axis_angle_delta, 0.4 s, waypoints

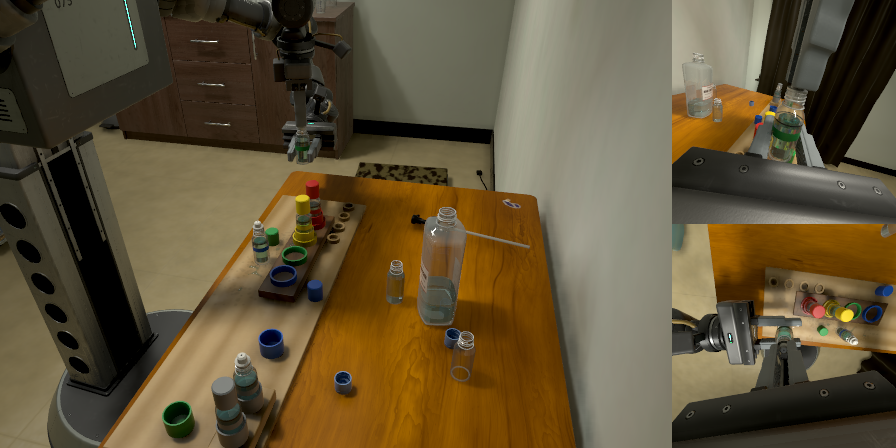R 438 134 228, 0 0 -100, 39 -92 0, 11. L 442 115 157, 17 -98 0, -98 -17 1, 29. Base. Camera 794 -728 590, -26 79 -55, 95 31 -2

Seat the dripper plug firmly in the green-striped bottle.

right position: 0.0 0.0 0.2; rotation: 0.15 -0.88 0.44 0.1; gripper: 0.7
left position: 0.0 -0.1 0.2; rotation: -0.18 -0.98 -0.08 0.1; gripper: 1.9
base: 0.0 0.0 0.0
